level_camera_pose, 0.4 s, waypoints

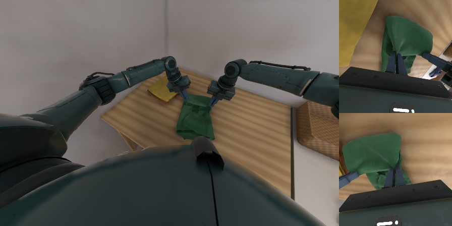R 223 446 403, -14 99 4, 94 14 -32, 5. L 92 450 450, 48 86 -16, 82 -50 -28, 5. Base. Head 14 53. Camera 1277, 0 79 61, 100 0 0
R556611351486599504594514468005 L523613362548586484582450472005 B500500500 E500500

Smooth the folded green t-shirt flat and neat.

R554613351486599504593515467006 L521615362542590486585456471006
